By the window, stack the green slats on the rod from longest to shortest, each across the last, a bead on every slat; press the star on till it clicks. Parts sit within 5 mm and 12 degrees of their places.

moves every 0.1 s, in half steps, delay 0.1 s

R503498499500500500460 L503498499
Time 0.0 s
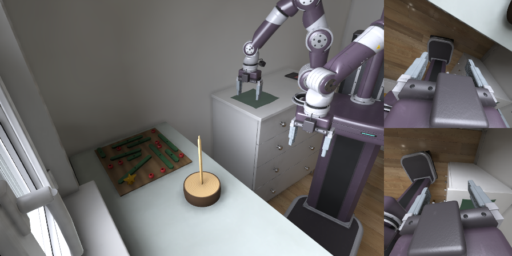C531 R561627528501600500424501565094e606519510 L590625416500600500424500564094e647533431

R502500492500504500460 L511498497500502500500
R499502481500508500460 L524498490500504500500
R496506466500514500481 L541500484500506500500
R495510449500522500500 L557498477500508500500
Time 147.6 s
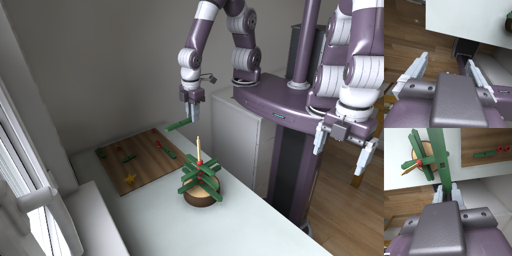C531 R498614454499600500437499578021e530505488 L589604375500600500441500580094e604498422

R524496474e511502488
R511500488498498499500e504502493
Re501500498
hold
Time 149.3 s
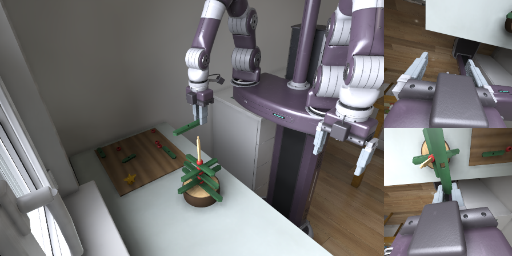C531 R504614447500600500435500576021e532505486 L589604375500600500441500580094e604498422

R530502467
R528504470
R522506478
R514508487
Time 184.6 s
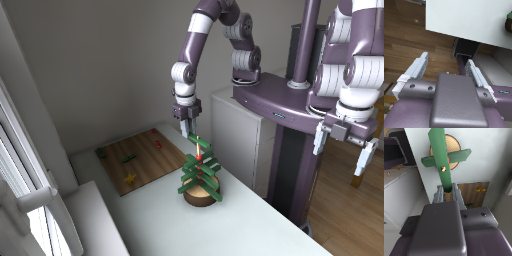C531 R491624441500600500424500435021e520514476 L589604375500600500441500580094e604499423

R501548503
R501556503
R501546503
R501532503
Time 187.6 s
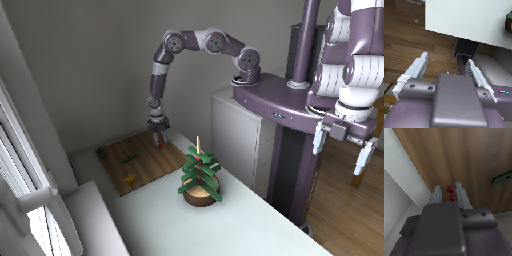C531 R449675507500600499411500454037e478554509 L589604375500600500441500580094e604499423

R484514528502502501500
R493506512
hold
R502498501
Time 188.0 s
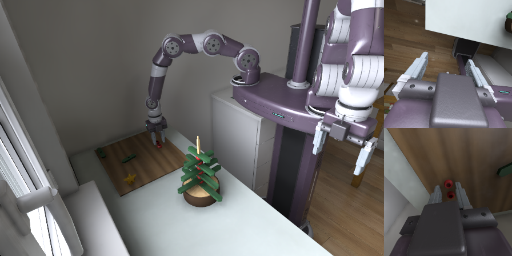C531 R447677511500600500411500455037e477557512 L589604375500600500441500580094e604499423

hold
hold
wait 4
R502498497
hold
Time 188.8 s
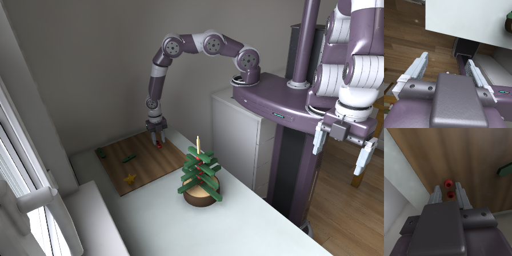C531 R447677510500600500411500455037e477557512 L589604375500600500441500580094e604499423

hold
hold
R502506501
R500514500
R500522500
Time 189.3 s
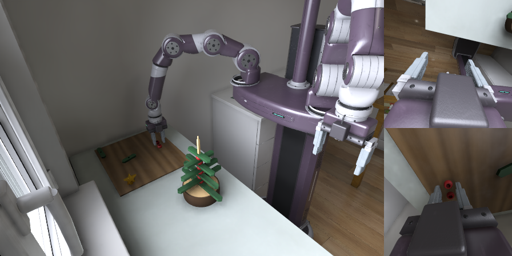C531 R447678510500600500411500455037e477558511 L589604375500600500441500580094e604499423

R500524500
R502520501
R502512501
R502504501
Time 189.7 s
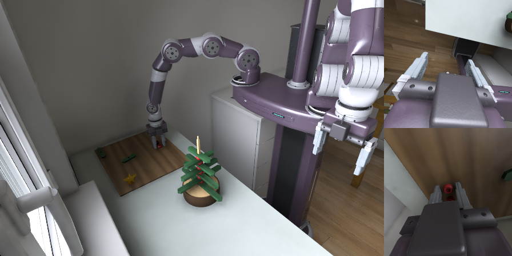C531 R446683510500600500411500455037e476563511 L589604375500600500441500580094e604499423

hold
hold
R502498501500500500477
hold
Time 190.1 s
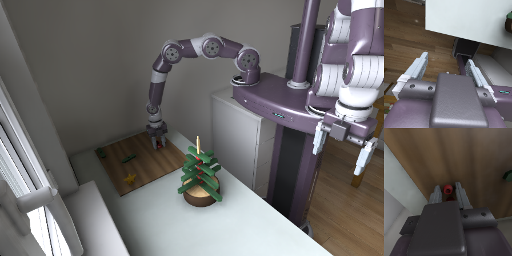C531 R447684510500600500411500455035e476563512 L589604375500600500441500580094e604499423

hold
hold
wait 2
R503484499
R505468496500502500500
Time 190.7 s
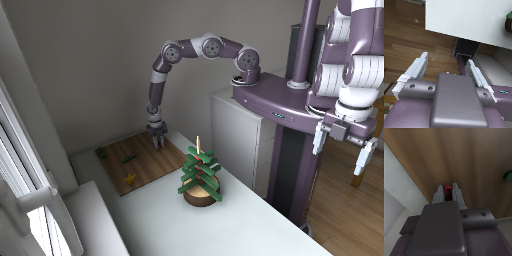C531 R446682510500600500411500455023e476562512 L589604375500600500441500580094e604499423

R513454482500508500500
R521444466500514500500
R533436450500522500500
R540430438498528499500
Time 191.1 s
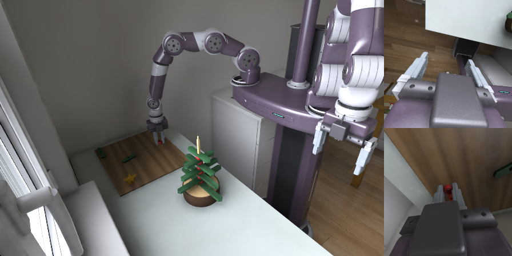C531 R451671503499600500406499465023e480550506 L589604375500600500441500580094e604499423

R543428432499530497500
R544430431499530497500
R544430431498530499500
R544430431498530499500
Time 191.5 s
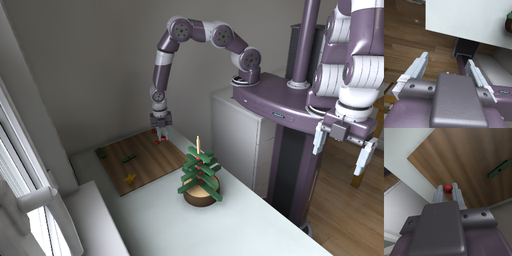C531 R459656489499600500401499486023e489535497 L589604375500600500441500580094e604499423

R544430431499528497500
R544430431499528497500
R544430431499528497500
R544430431497528498500
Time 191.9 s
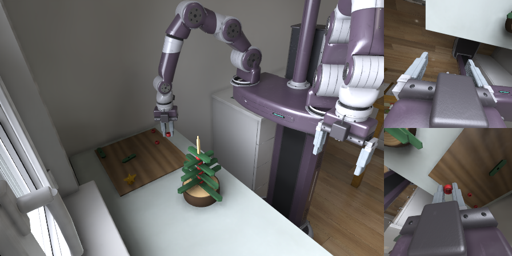C531 R469639472499600501401499510023e500524489 L589604375500600500441500580094e604499423

R544428431497528498500
R543430432499526497500
R544432431499526497500
R543434428499528497500
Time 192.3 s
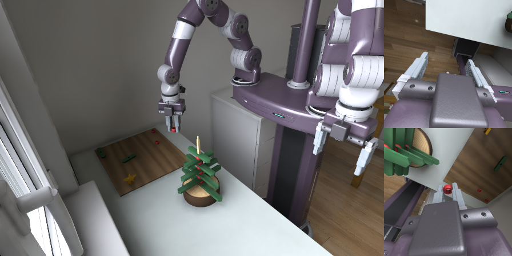C531 R477626459499600500404499528023e513515485 L589604375500600500441500580094e604499423

R547438425498530499500
R548446424498528499500
R545460429499524497500
R537472438499522497500
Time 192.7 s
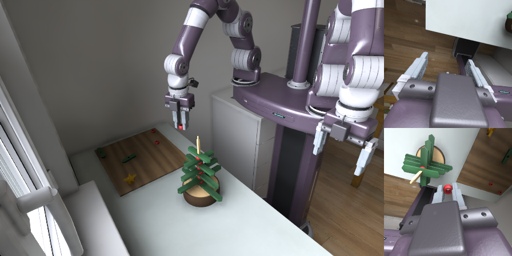C531 R488615441500600501413499549023e522511481 L589604375500600500441500580094e604499423

R527486456498516499500
R517496473498508499500
R510500487
hold
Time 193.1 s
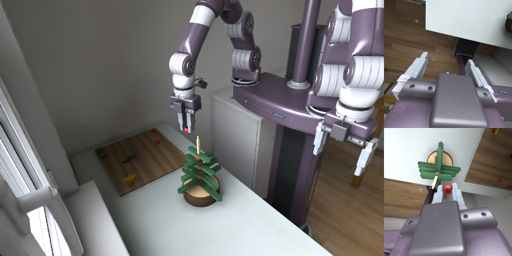C531 R491614436500600500416500554023e524512477 L589604375500600500441500580094e604499423

hold
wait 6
R500498504
hold
hold
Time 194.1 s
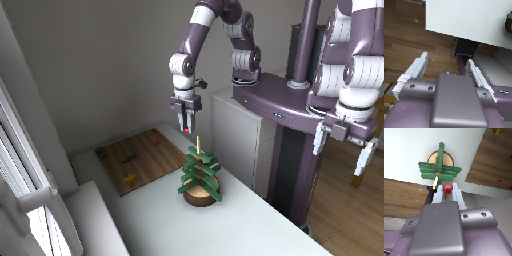C531 R491614436500600500415500553023e524512478 L589604375500600500441500580094e604499423

hold
R510498499
R520498493
R528500486
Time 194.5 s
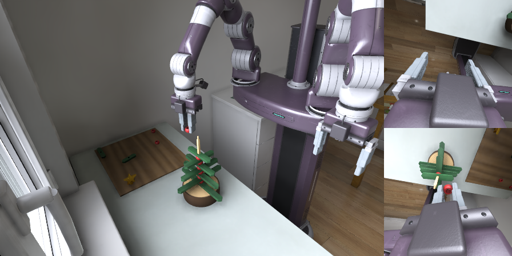C531 R492614435500600500416500554023e525511477 L589604375500600500441500580094e604499423

R532500484
R529502484
R522504489
R515506494
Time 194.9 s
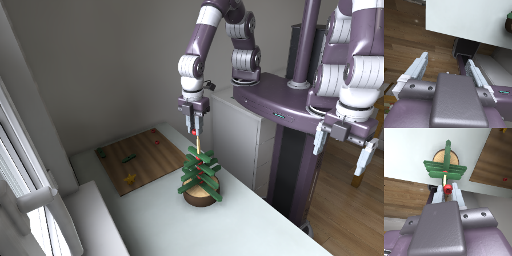C531 R498615431500600501415500553023e527512475 L589604375500600500441500580094e604499423

R507508499
R502512501
R502514501
R501510503
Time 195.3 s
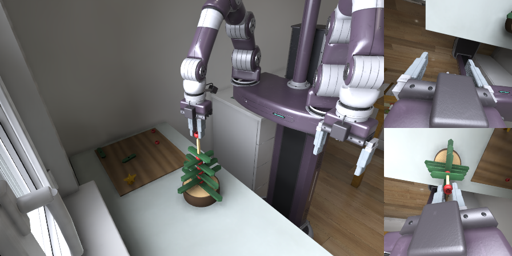C531 R499617431500600500415500553023e527513474 L589604375500600500441500580094e604499423

hold
hold
hold
R501504503
R502510501
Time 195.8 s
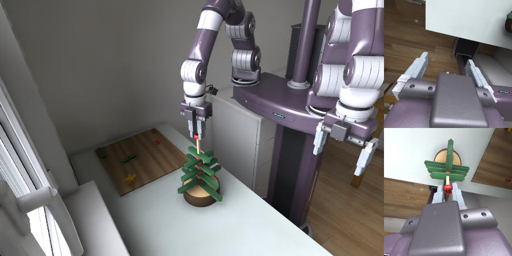C531 R499618431500600500415500553023e526513473 L589604375500600500441500580094e604499423

R502518501
R501526503
R501540503
R499550502
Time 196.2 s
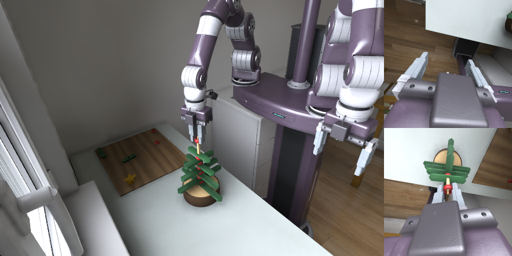C531 R499625431500600501415500553023e525516471 L589604375500600500441500580094e604499423

R499550502
R501544503
R501530503
R500516504499502502513
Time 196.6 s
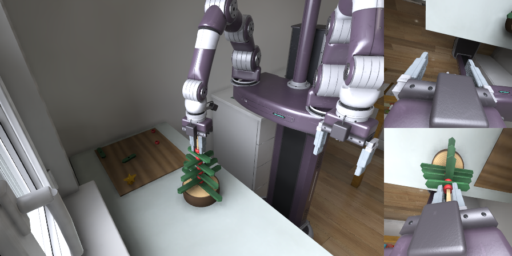C531 R499635431500600501416500554023e522522466 L589604375500600500441500580094e604499423

hold
R501500503498500499500
hold
R501498503500500500500
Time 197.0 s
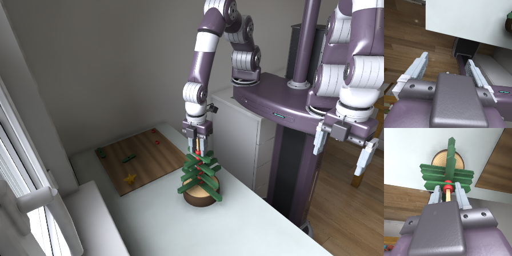C531 R499635431500600500416500554036e522522466 L589604375500600500441500580094e604499423

hold
hold
R495490493
R485480482
